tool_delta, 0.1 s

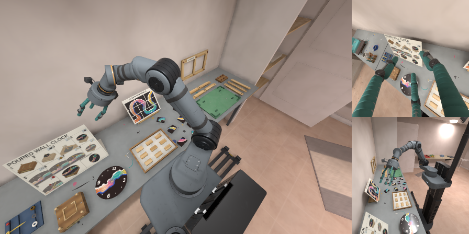R -452 495 419, -70 71 -6, -16 -6 99, 73. Base. Head -41 52. Camera 954, 0 78 62, 100 0 0

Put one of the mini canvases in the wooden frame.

R474547518487503509500 B500500500 E501500
